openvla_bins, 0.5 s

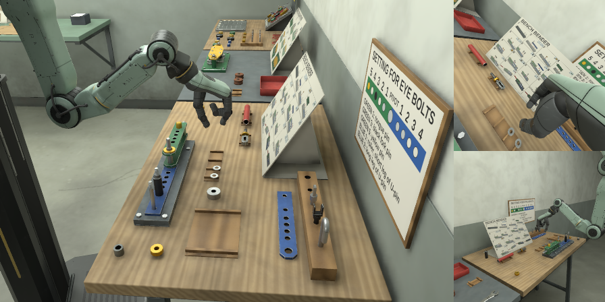R -35 -88 1074, 4 86 51, 97 -16 19, 16, tips 20 32 149, 20 80 150, 8 52 89, -13 48 79. Base. Camera 626, -1 -86 -50

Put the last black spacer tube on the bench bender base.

128 128 128 128 128 128 34 128 128 128 128 128 128 128 128 128 128 128 128 183 133 165
